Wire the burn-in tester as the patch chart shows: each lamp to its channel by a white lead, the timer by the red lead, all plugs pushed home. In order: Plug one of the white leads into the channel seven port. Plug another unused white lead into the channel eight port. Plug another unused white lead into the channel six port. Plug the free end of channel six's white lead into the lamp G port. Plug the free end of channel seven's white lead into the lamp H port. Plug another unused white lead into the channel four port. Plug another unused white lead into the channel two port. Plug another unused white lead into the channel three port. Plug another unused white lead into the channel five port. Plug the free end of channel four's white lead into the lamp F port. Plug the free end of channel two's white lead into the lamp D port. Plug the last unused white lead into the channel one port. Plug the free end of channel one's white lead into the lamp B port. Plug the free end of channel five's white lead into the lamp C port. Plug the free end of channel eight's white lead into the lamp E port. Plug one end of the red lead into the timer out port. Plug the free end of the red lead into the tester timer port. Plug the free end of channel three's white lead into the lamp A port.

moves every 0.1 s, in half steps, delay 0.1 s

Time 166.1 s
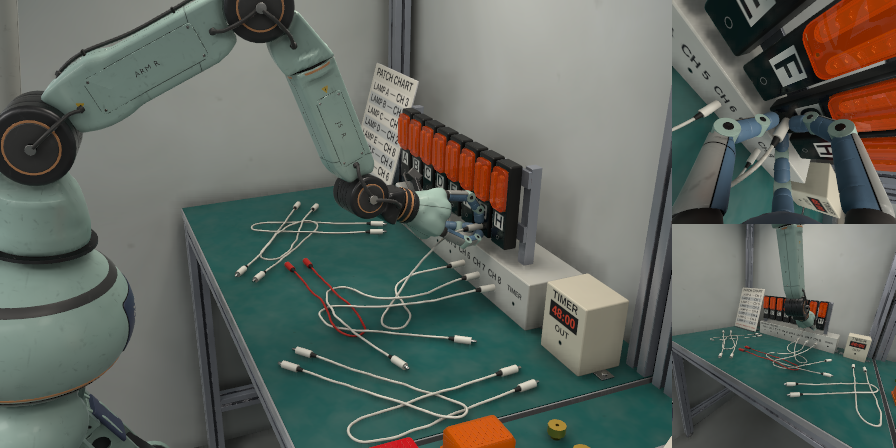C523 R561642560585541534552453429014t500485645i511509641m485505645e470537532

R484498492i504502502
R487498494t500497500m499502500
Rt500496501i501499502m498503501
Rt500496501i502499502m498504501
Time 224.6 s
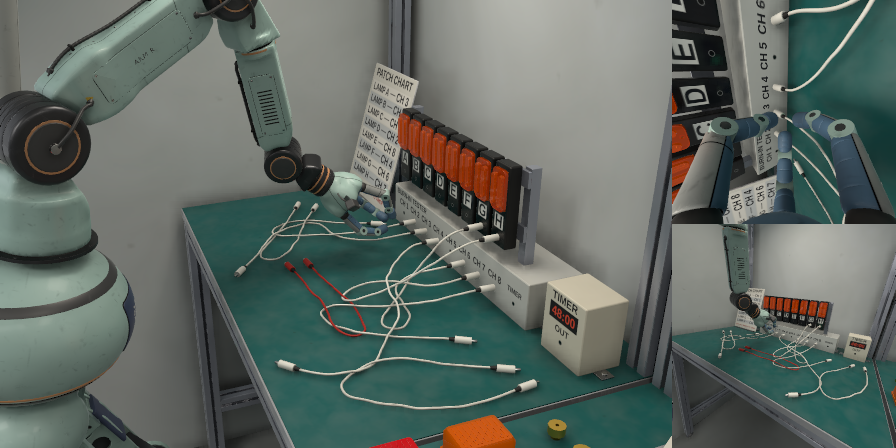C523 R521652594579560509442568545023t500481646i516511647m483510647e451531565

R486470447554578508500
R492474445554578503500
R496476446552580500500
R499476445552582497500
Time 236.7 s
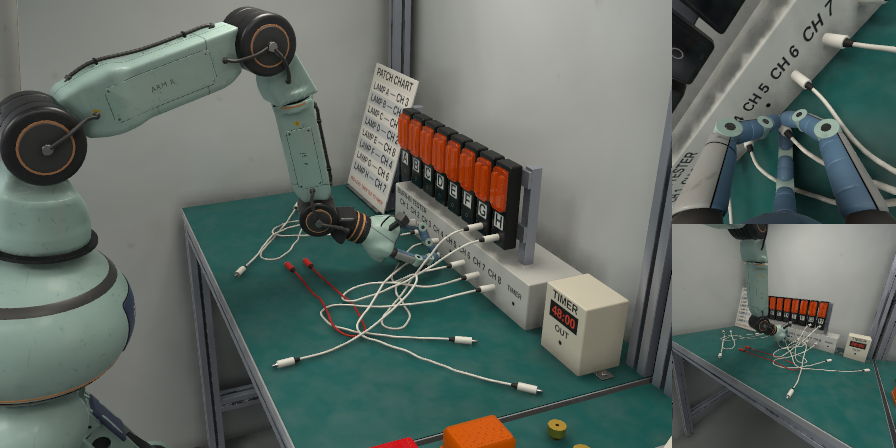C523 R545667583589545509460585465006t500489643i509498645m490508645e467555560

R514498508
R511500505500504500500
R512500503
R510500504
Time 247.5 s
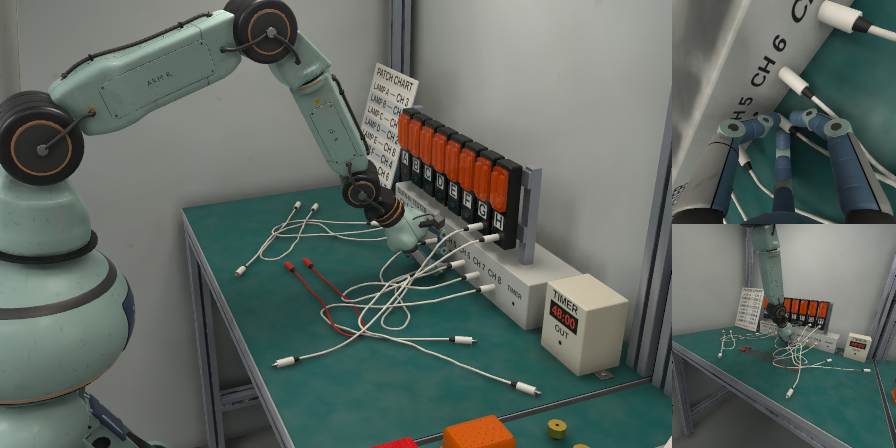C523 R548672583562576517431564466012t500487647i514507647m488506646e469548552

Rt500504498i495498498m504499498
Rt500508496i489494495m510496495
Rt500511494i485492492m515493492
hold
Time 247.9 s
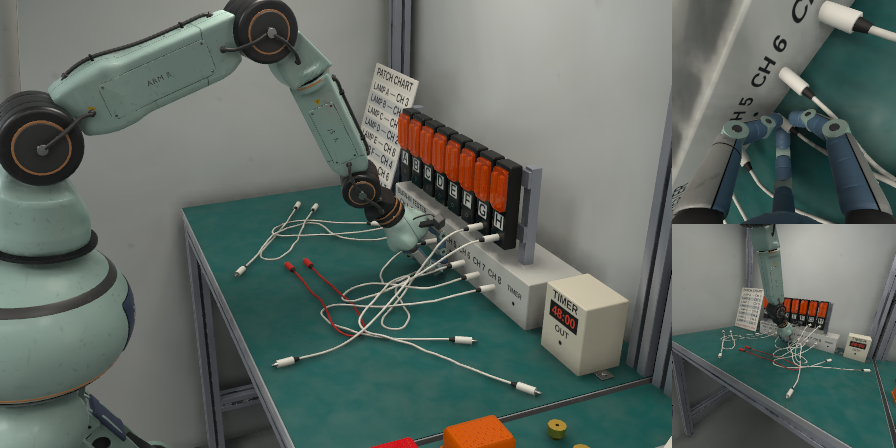C523 R548672583563576517431564466009t500490646i513506647m488505646e469548552

hold
R498498499
R497494498
R489490498
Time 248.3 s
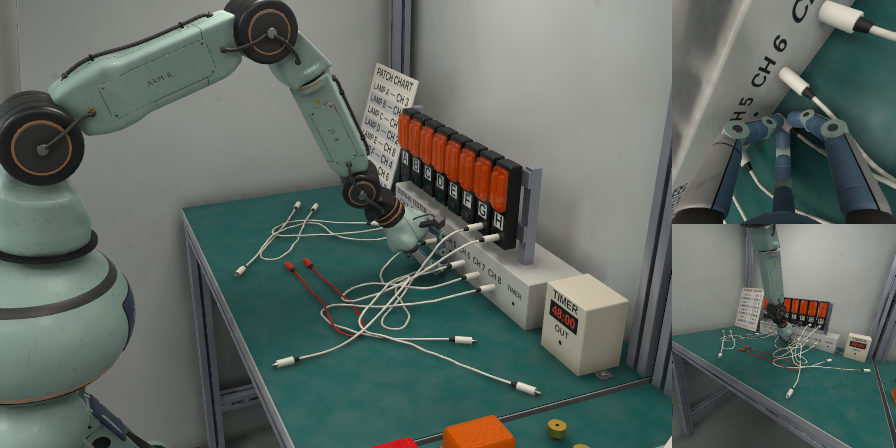C523 R548671583563576517431564466007t500491646i512506647m489505646e469548552

R484484499
R478482501m512495494
R477484502
R481488500
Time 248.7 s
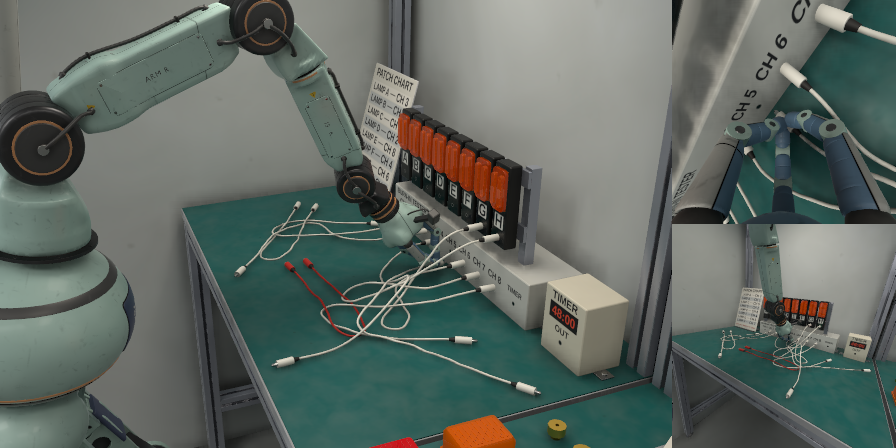C523 R545668583563576517431564466001t500496644i510503645m490504646e467544552

R488492500
R496496500
hold
Rt500499501i496500499m505499498
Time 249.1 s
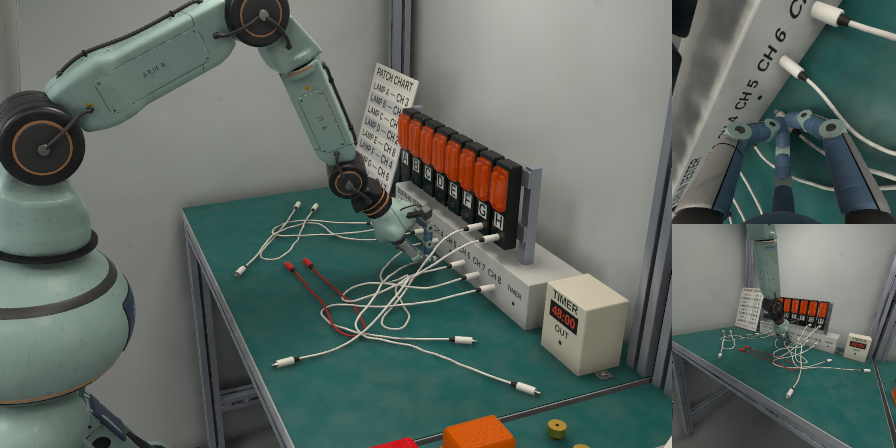C523 R542666583563576517431564466001t500496644i510503645m490504646e466542552

Rt500498501m504500499
hold
Rm504499498
hold
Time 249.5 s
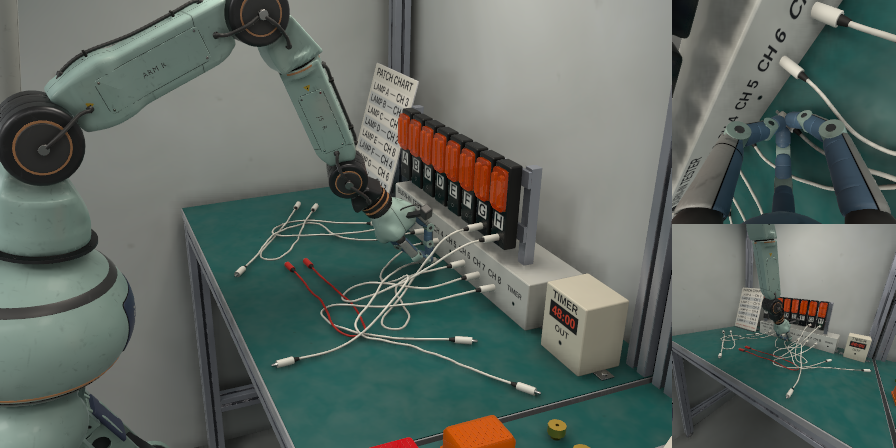C523 R542666583562576517431564466002t500494645i510504646m491504646e466542552

hold
Rt500502502i497499501m503499501
R496498500
R487496499t500502501i496499500m504499500
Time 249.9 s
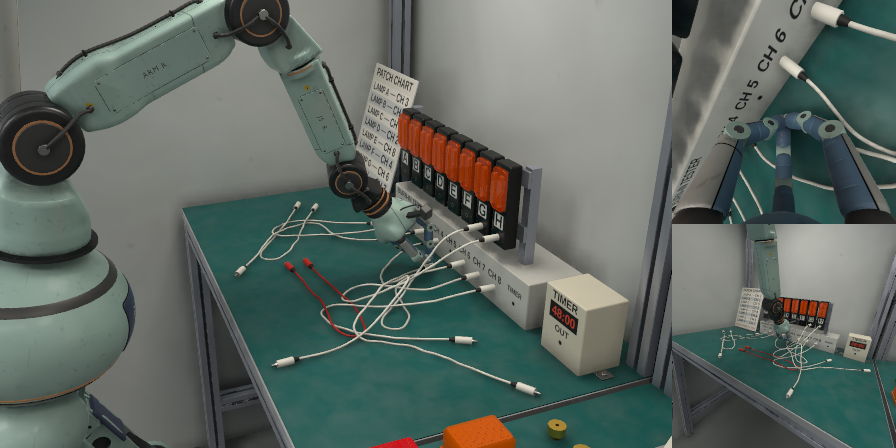C523 R542666583562576517431564466001t500494645i509504646m491504646e466542552

R475494499i497499499m503499499
R465492499t500505497i493497496m507496496
R477496500
R493498500t500504498
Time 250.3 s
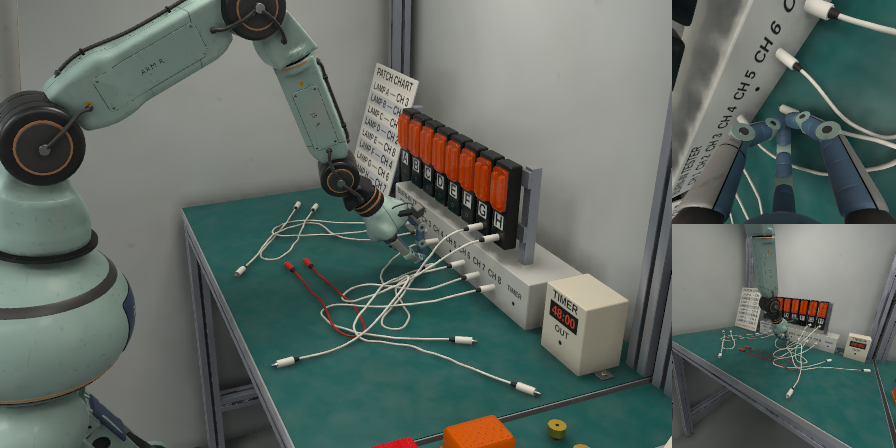C523 R536665582563576517431564466000t500495647i508504647m492505648e464538552

hold
hold
hold
R511506497498490499500t500502498i496498497m504498497
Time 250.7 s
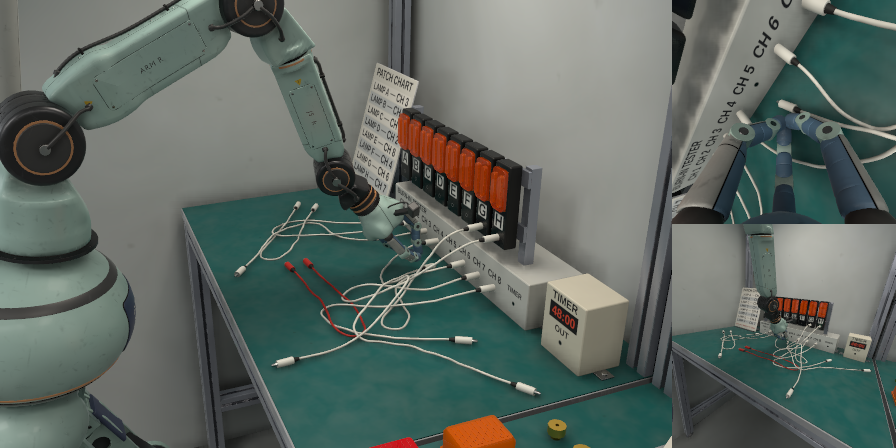C523 R536665582563576517431564466000t500495647i508504647m492505647e464538552

R522512495498480496500t500495500i501501499m499501499
R528514494496474495500t500487500i507505500m493505500
R527514495496476495500t500492500i504503500m496502500
R517516499497486498500t500490500i507504500m492504500
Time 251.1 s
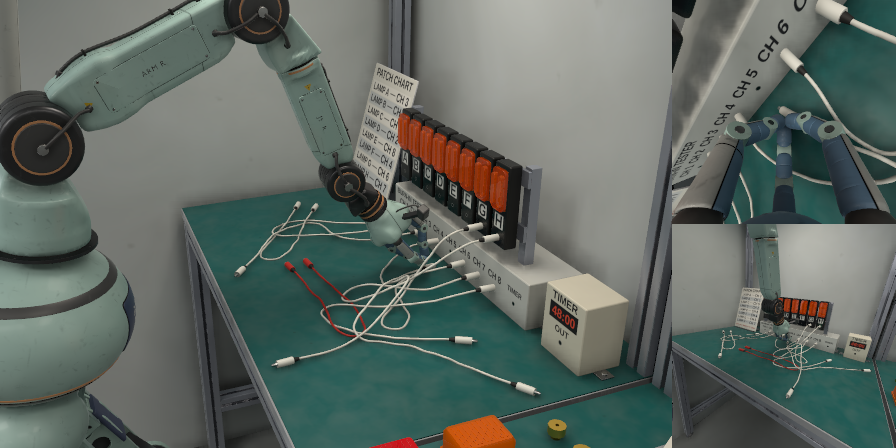C523 R540667582562575523437565457005t500490646i509506646m491506647e466541550

R507518500500494500500t500495500m495502500
R503516502
R502512501
R502508501
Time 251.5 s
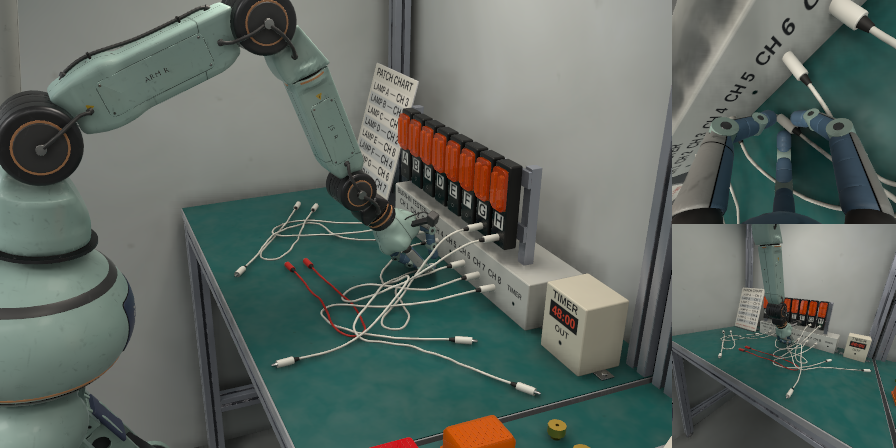C523 R543671582560575527441565452021t500481646i516509646m484509647e469545549

R500506500
R500506500m499502501
R502506501m498503501
R502506501t500505500i496498500m503501501
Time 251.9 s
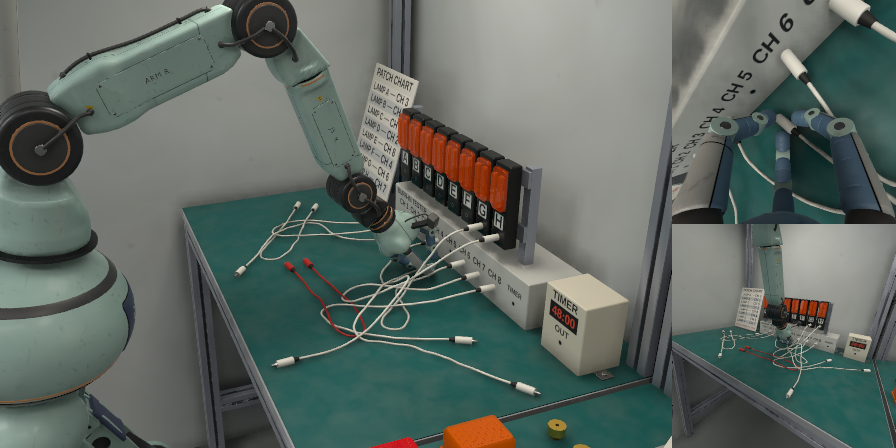C523 R542671582560575527441565452020t500481646i516509646m485507645e469546549

Rm503500501
Rt500505500
Rt500505500i496498500m503500501
Rt500505500i500501500m499503501
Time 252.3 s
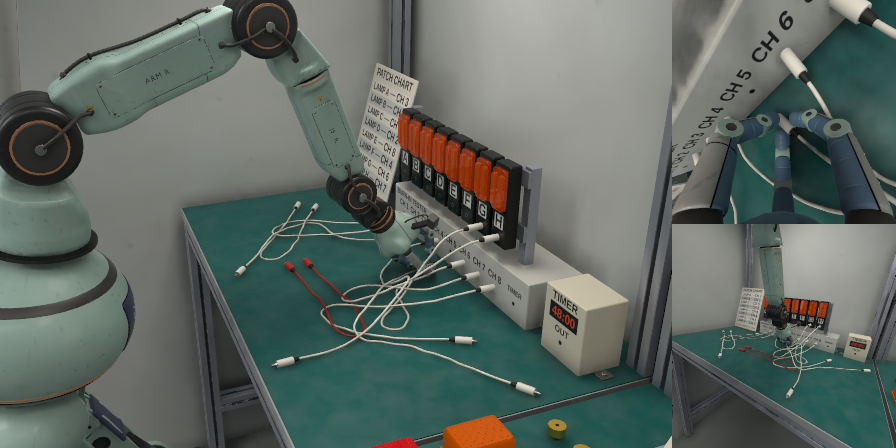C523 R543672582560575527441565452012t500487647i514508647m487505646e469546549

Rt500505500i500501500
Rt500501500i497499499m502502500
Rt500504498i492495497m507498498
Rt500505497i491494496m509497497
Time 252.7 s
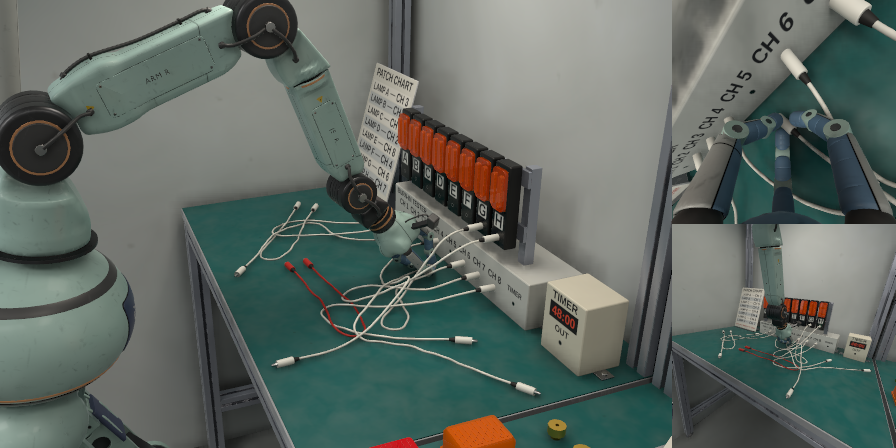C523 R543671582560575527441565452010t500490647i513507647m487505646e469546549

Rt500506497i490494495m510497496
Rt500506497i489495495m510497496
Rt500507496i488494494m511496495
Rt500508496i488494493m512496494
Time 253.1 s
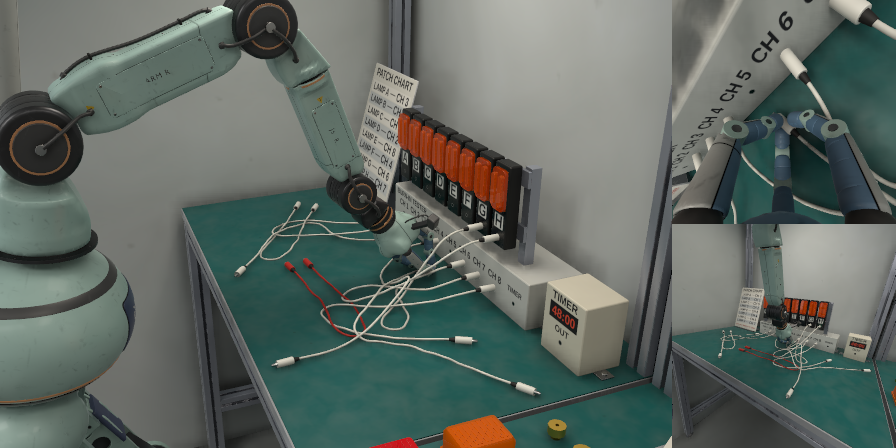C523 R543672582560575527441565452007t500491646i512506647m488504646e469546549

R500502500t500508495i487493492m513495493
R496502500
R489502498
R480502497
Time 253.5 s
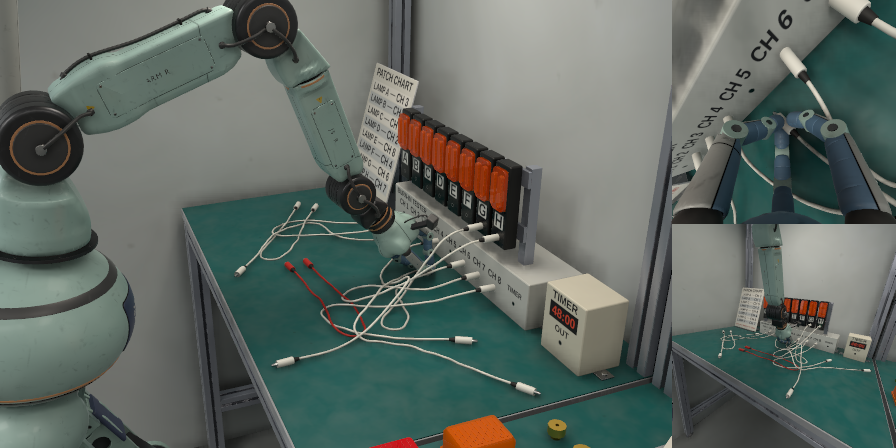C523 R542672582561575527441565452006t500492645i511505646m488503646e469546549

R472502496
R466502498t500501500i493499497m507500497
R466502498i494500498m506500498
R469502497
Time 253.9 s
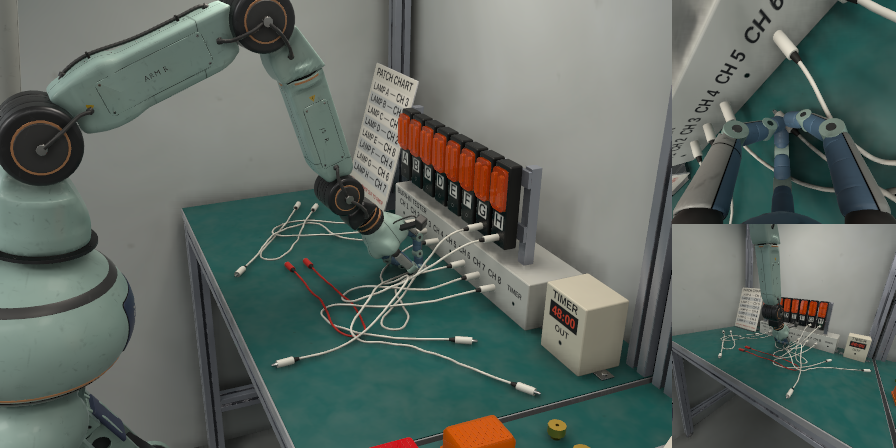C523 R535672581561575527441565452002t500493644i511502645m490502645e468543550

R474502496t500501500
R482502498
R488502500
hold
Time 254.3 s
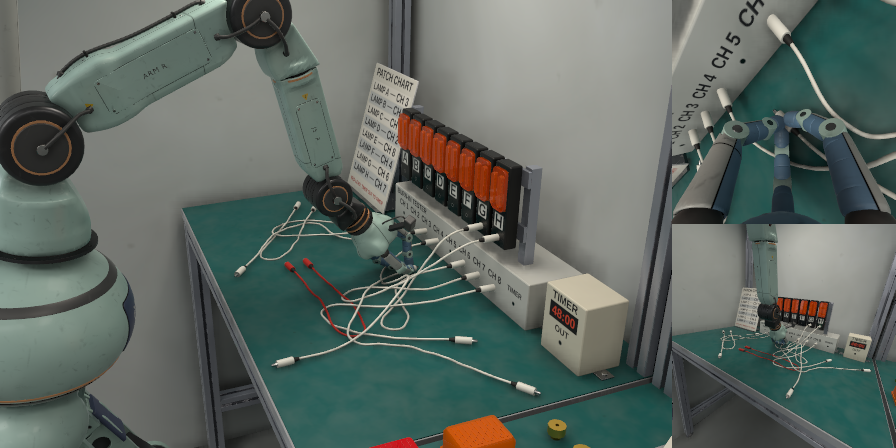C523 R532671581561575527441565452003t500493645i511501645m490502645e467542550

Rt500503499i492500497m507499497
R498502499i491500497
Rt500504498i490499496m509498496
Ri492499497m507498497
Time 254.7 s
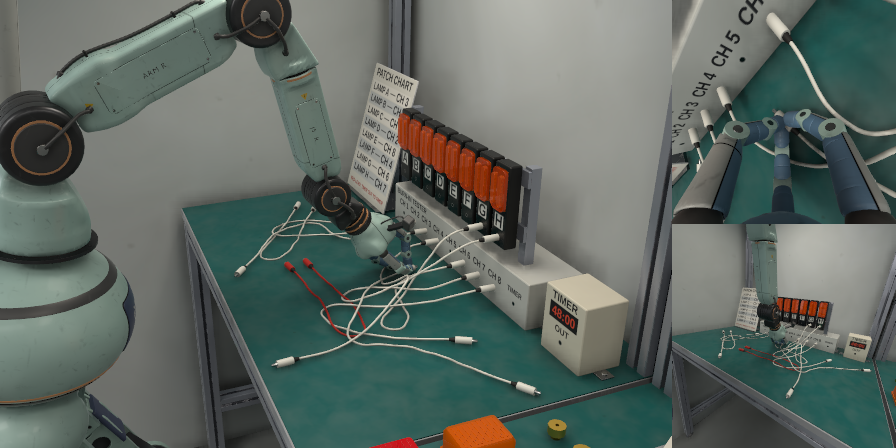C523 R531671581561575527441565452002t500493645i511501645m490502645e467542550

Rt500501499i497500499m502499499
Rt500499500i501501500m499501500
Rt500497500i503502500m497502500
Rt500495500i505504500m496503500
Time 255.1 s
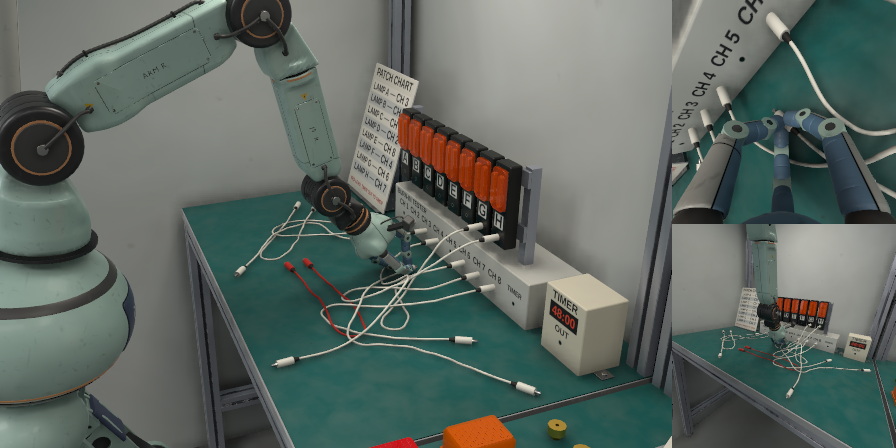C523 R531672581561575527441565452005t500492645i512501645m489502645e467542550

Rt500489501i507508501m493507501
Rt500488502i508509501m494507501
Rt500492502i503506501m494508502
R500498500t500497501i500502501m494508503
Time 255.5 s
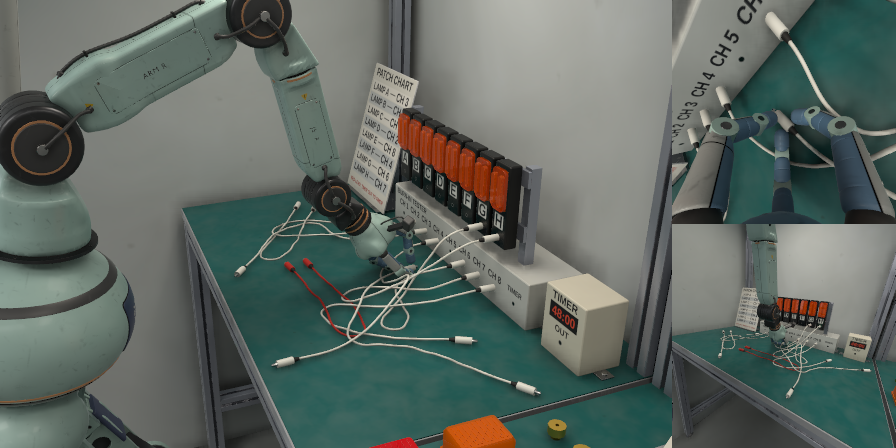C523 R531672581561575527441565452022t500480646i519509646m486505644e467542550

R497476498501500498500i498501501m493509503
R493448496m493509503
R490408494499500502500i499500500m498503501
R486382492496500510500m502498500
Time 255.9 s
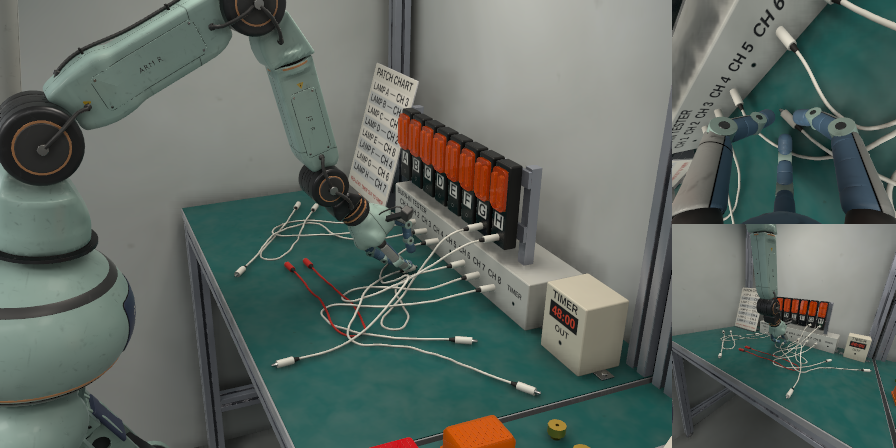C523 R530660580561575527441565452028t500480647i517510647m480514647e462532548

R486386492490498524500m503496499
R491402492484496537500
R494424494480498547500
R496456495481500549500
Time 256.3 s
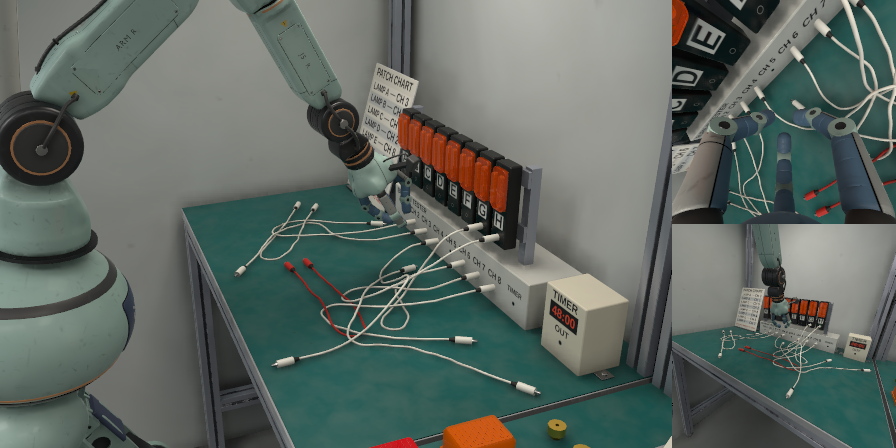C523 R527640578541589520429545446025t500480647i517510647m482510647e451516542

R504522498484500544500
R510588499489500536500
R512610503492500524500
R510594504495500511500
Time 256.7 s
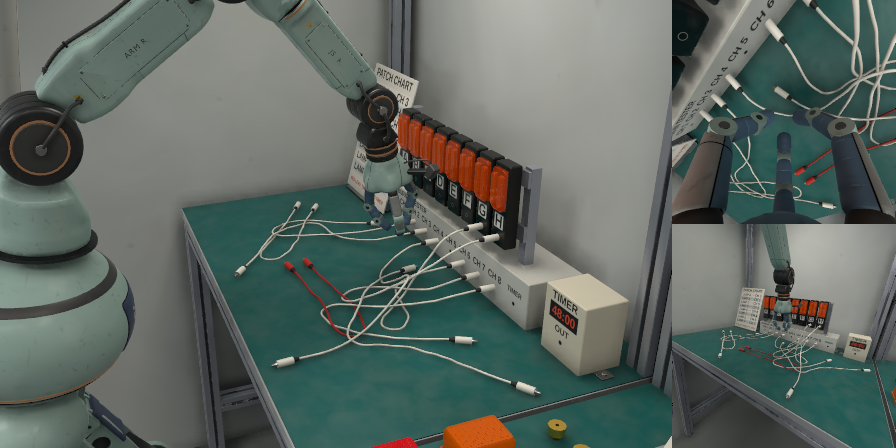C523 R528653578516598511420520443025t500480647i517510647m482510646e461529545

R505560503
R503530499499500502500
hold
R500504500
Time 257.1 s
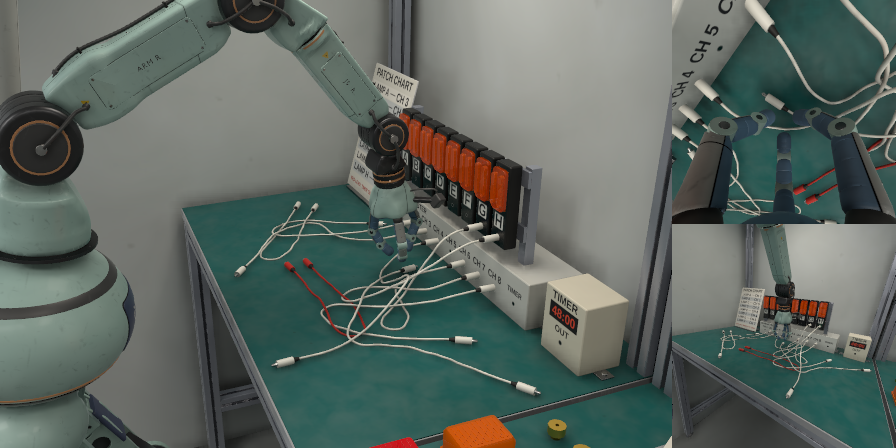C523 R528662578514599510420517443025t500480647i517510647m482510646e465536547

hold
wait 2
R507508507500502500500
R514518511500506500500
R518522513501506498500
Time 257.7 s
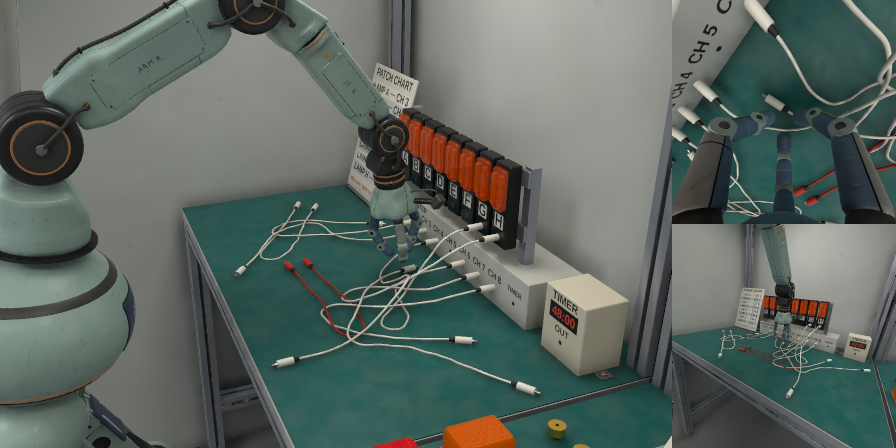C523 R530663579514599510419517444025t500480647i517510647m482510646e466539548

R516522512501506498500
R509520508
R505516503
R502508501
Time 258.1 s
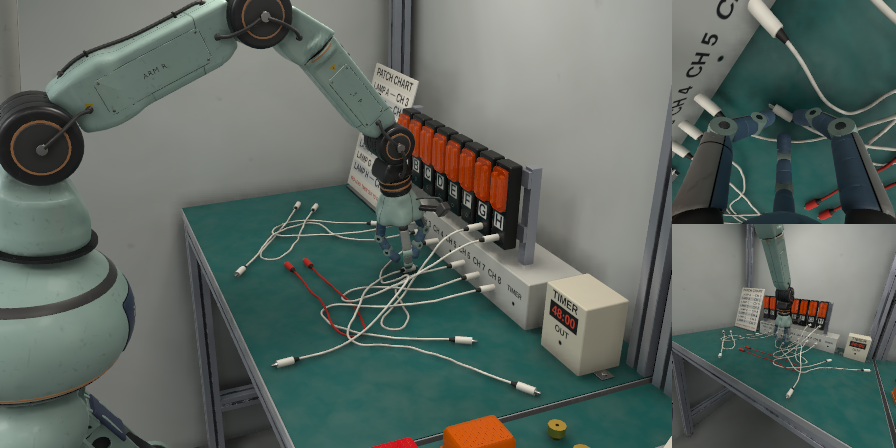C523 R532667581515598509417518446025t500480647i517510647m482510646e467543549

hold
hold
R499506497
R500514496
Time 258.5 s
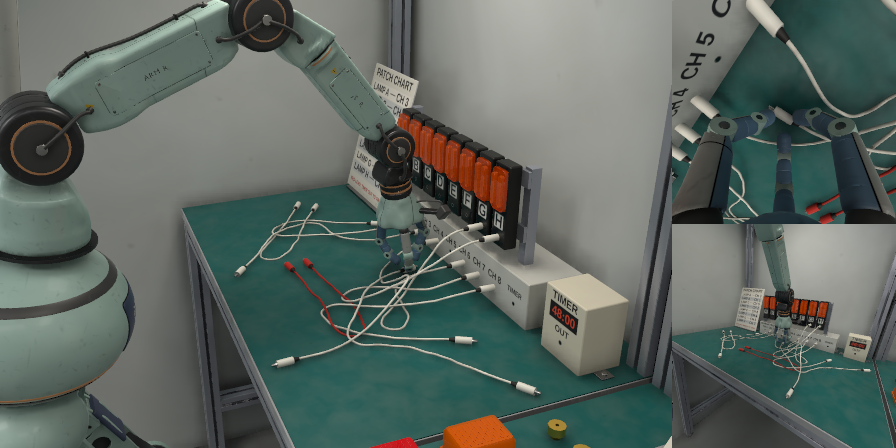C523 R532668581515598510417518446025t500480647i517510647m482510646e468543549

R501516498
R502512501
R503506502
R505506503501500503500
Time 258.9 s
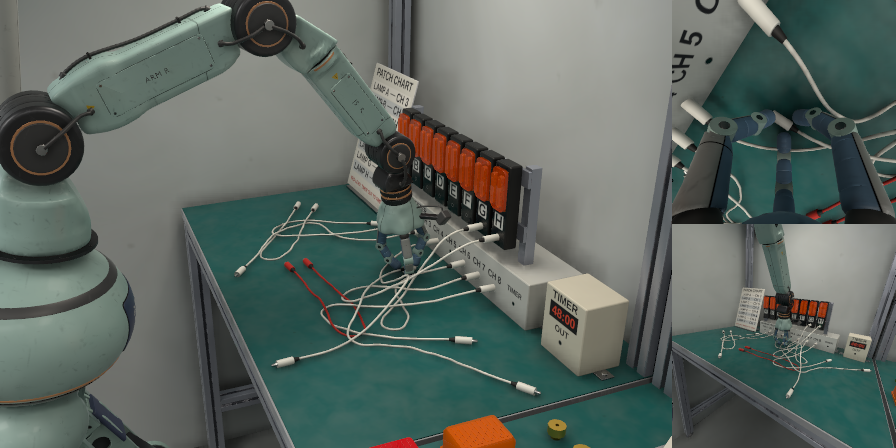C523 R533671581515598510417518446024t500480646i517510647m482510646e469545550

R507506504
R505506503
R503506502
hold
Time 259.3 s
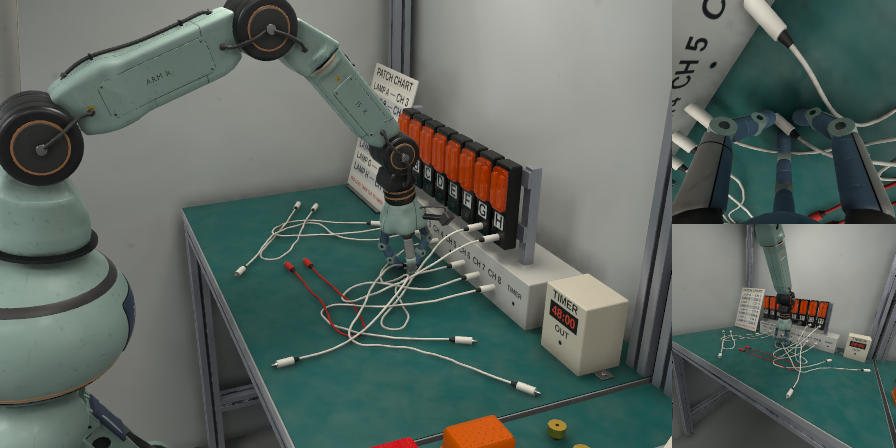C523 R534672582514598510417517447024t500480646i517510647m482510646e469547550

hold
hold
Rt500505500i496498500m504498500
hold
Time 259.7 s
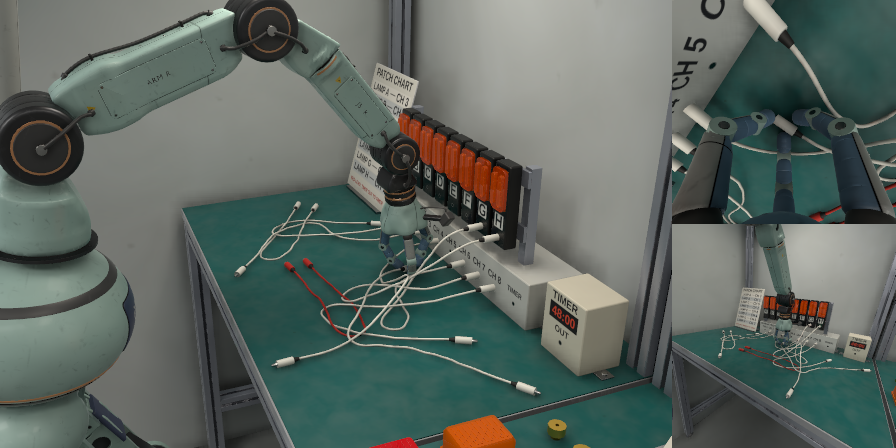C523 R534672582514599510417517446024t500479647i517510646m482510646e469547550

Rt500499500m504498500
R498504499t500498500i496498500m504497500
Ri496498500m504498500
Ri496498500m504498500
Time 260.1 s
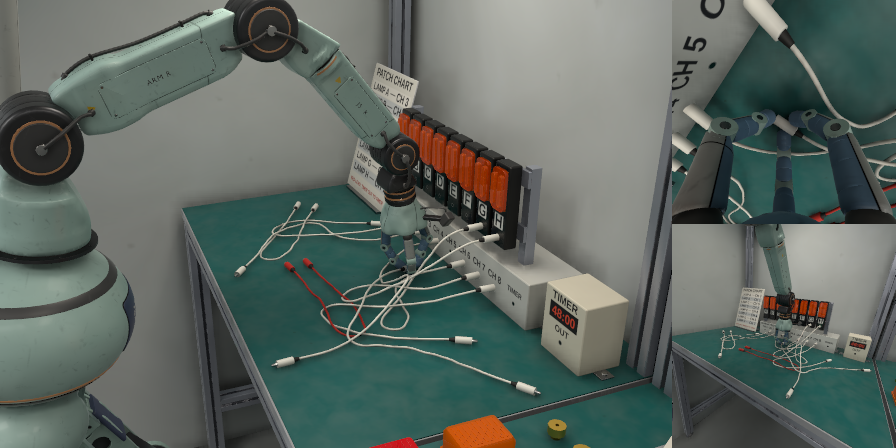C523 R534672582514599510417517446018t500480647i513507647m486507647e469547550

Rt500506498i494497497m506497497
Rt500516493i482491489m518491489
Rt500525486i472485478m528485478
R500502500t500526485i470484475m530483475
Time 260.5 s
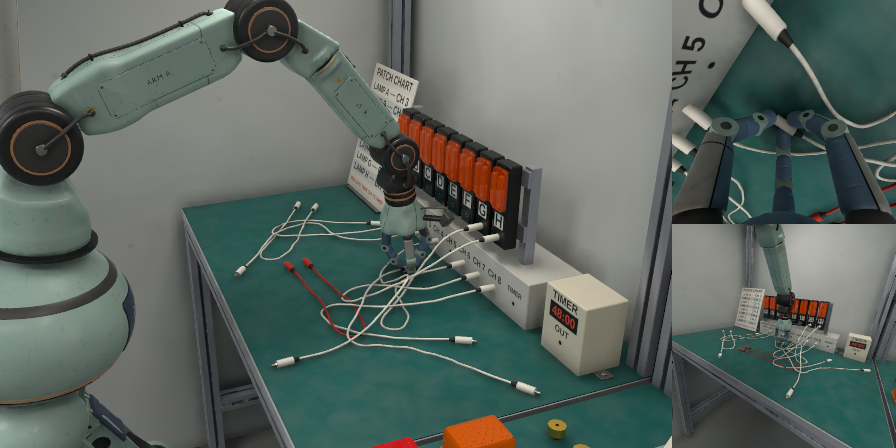C523 R534672582514599510417517447013t500482646i511506646m488506646e469547550

Ri471484476
Rt500524486i471485478
Ri472486478
Rt500515491m528487479
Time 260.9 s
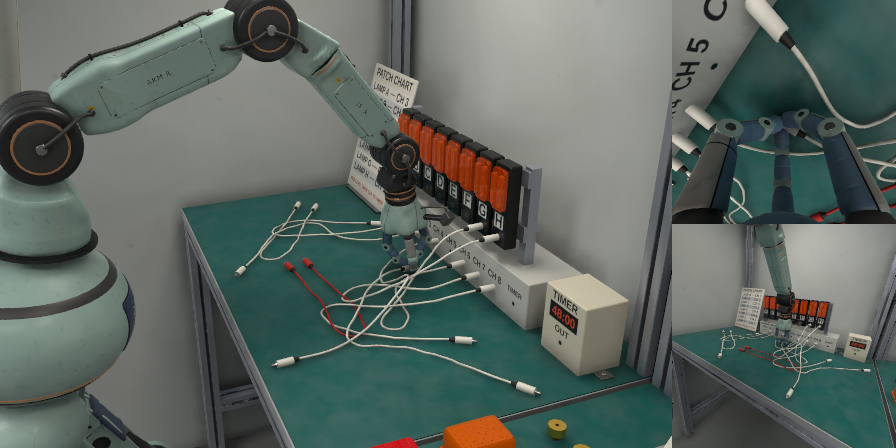C523 R534672582514598510417517447003t500491642i510499644m490502644e469547550

hold
R498502499t500520487i467487471m533485471
R498500499t500521485i466487469m534484468
Rt500518488i470487474m531486473
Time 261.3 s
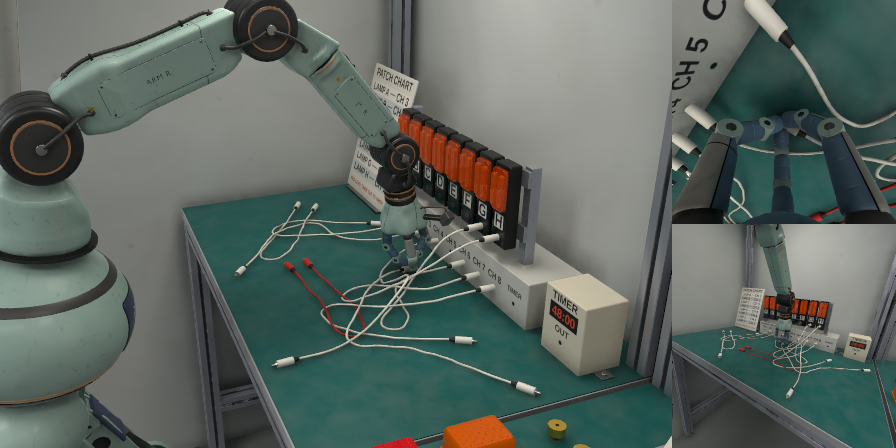C523 R534672582514598510417517447003t500491642i510499644m490502644e469547550

R500498500t500505496i485495489m516494488
Rt500490503i505507500m496506500
Rt500484505i513511503m488511503
R500500500t500482506i515513504m486512504
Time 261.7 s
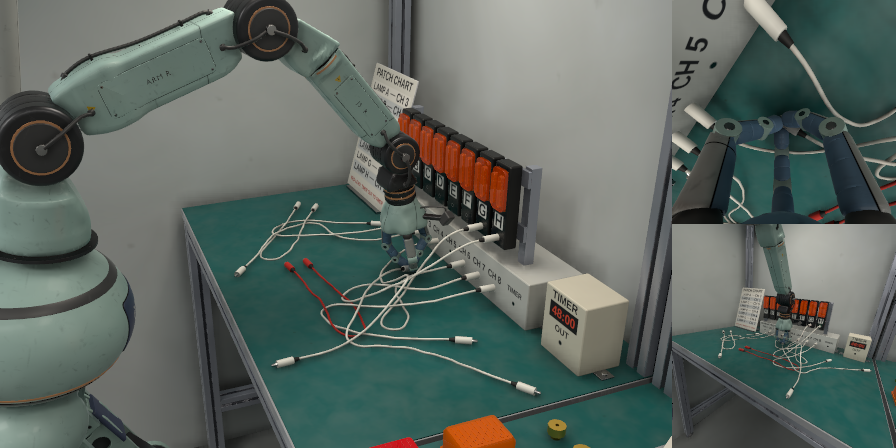C523 R534671582514599510417517447013t500484644i513504644m488506644e469547550

Rt500490503i510510503
Rt500497500i503505501m496503501
Rt500501500
R497494498t500501500i499500500m501499500
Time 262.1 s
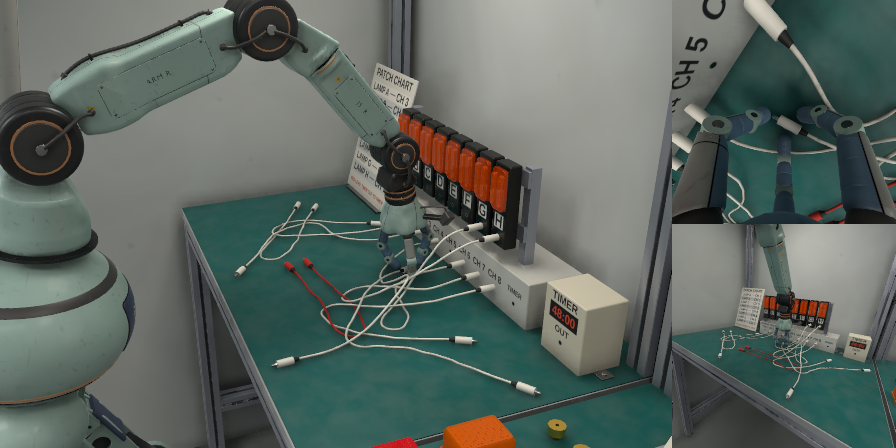C523 R534671582514599510417517447036t500474647i522513647m478513647e469547550

R490480494t500501500
R485470490t500505500i496497500m505497500
R481466488i496497500
R483470489t500504498i496498498m505497498
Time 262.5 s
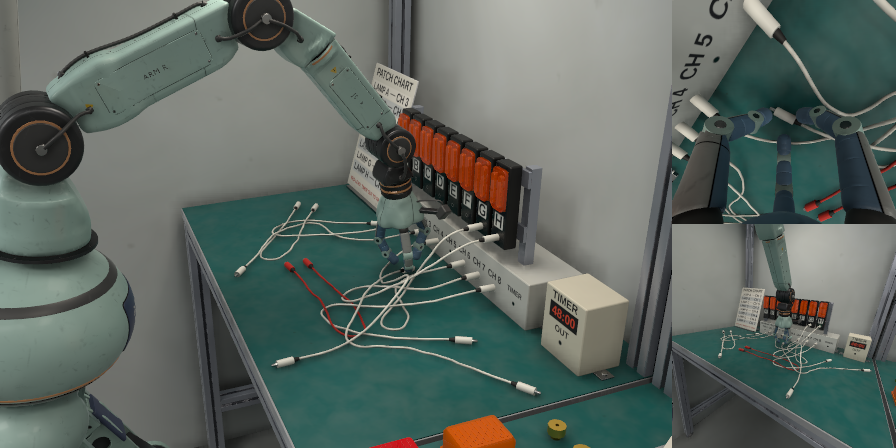C523 R531666580514598510417517447028t500478647i520511647m481511647e467541548

R488476493t500512495i485492493m515491492
R493484496t500501500i499500500m500499500
R495492497m497502502
hold
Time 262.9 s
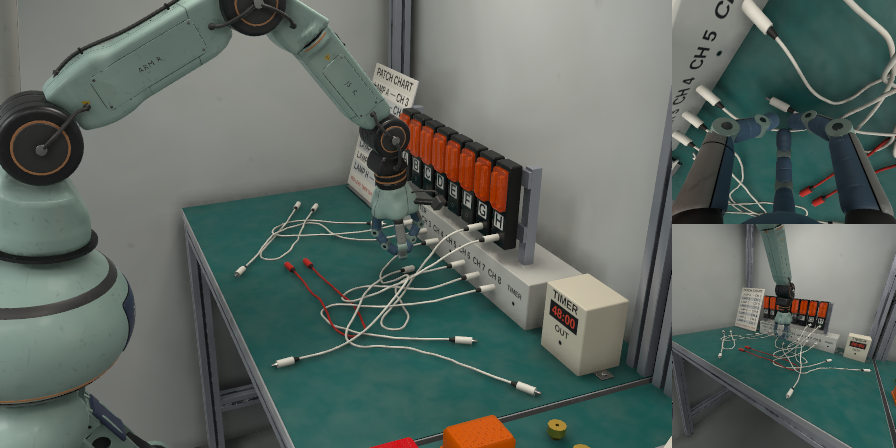C523 R529662579514598510417517447014t500484645i513508644m488507644e465537547

R500498500
hold
hold
hold
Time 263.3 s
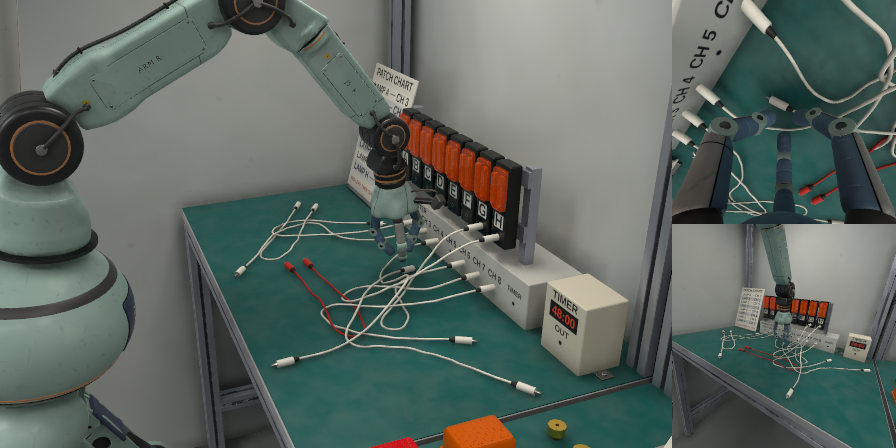C523 R529662579514599510417517447024t500480646i517510646m483510647e465536547

hold
R511520505499490497500
R520536510499482497500
R515536507498486499500
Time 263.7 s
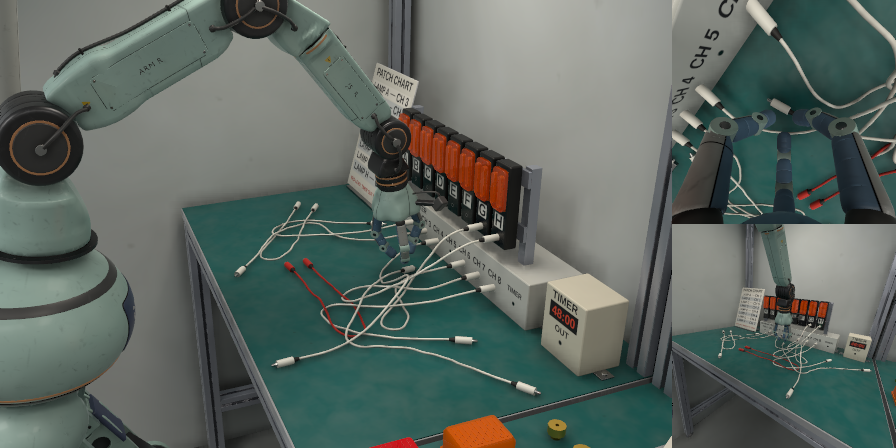C523 R531666580514598510421518441024t500480646i517510646m483510647e467540548

R506522501
R500508500
hold
hold
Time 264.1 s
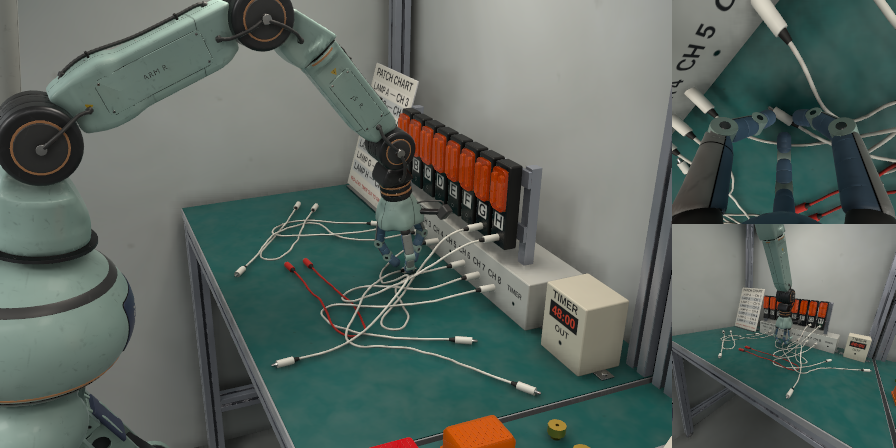C523 R532668580514598510423518439024t500480646i517510646m483510647e468543548

hold
R500508500502500501500
R501512498
R501514498
R500512500
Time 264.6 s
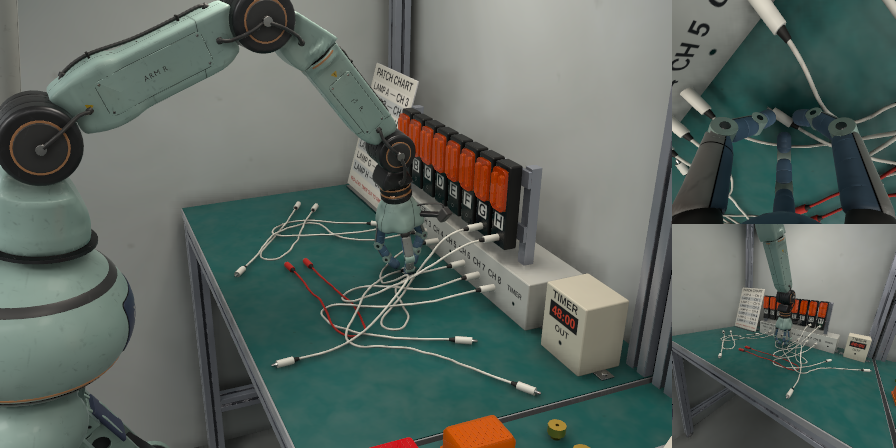C523 R532670580514598511423518439024t500480646i517510646m483510647e469544548

hold
hold
R502506501t500499501
R504506505
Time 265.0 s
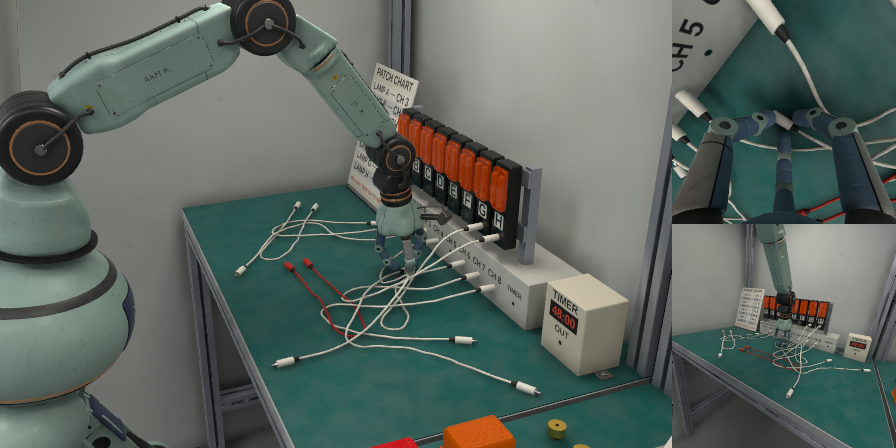C523 R532671580514598511423518439023t500481646i517510646m483510647e469545548

R506506506t500498501
R506508506
hold
R500506500
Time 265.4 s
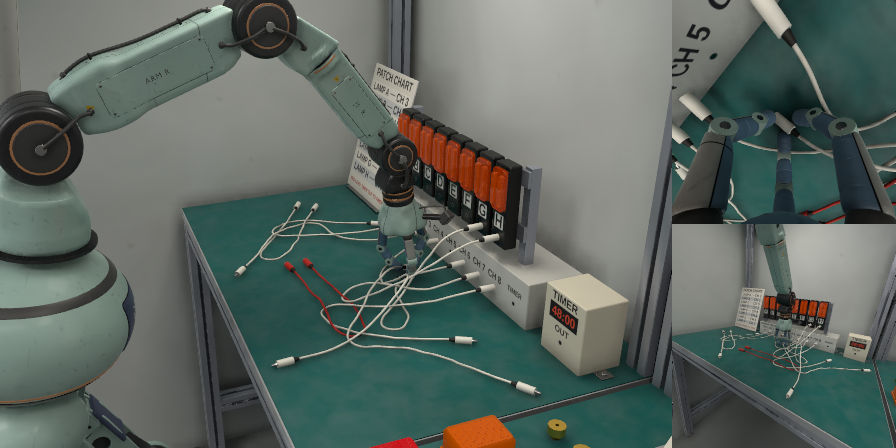C523 R533672581514598511423518439024t500479647i517510646m483510647e469546549

hold
hold
hold
Rt500501500i500500501
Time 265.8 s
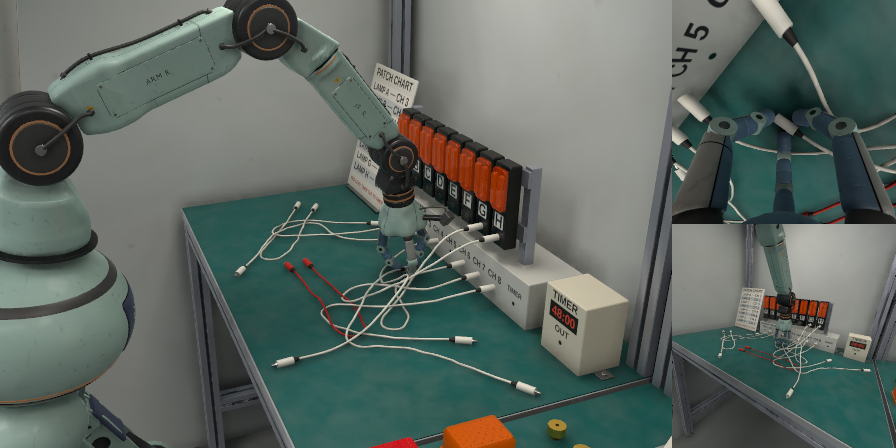C523 R533672581514598511423518439024t500479647i517510646m483510646e469547549

R498500499
R497492498
R495484497t500501499
R493482493
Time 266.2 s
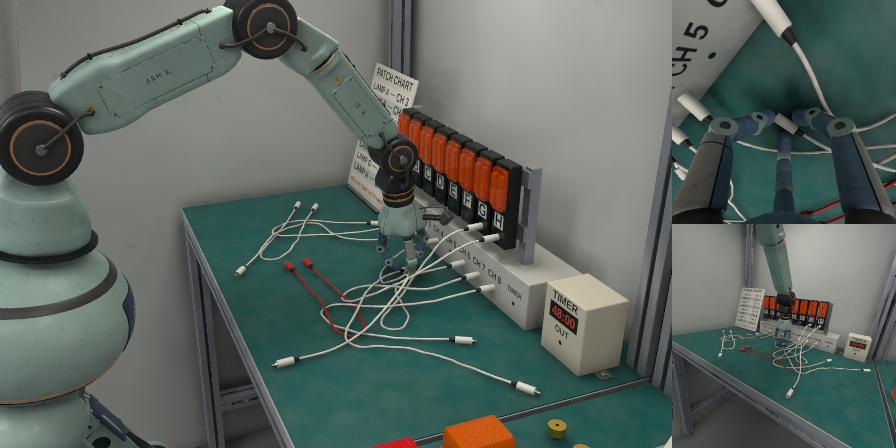C523 R533671581514598511423518439024t500480647i517510647m483510647e469545549

R493488493
hold
R498500499
hold
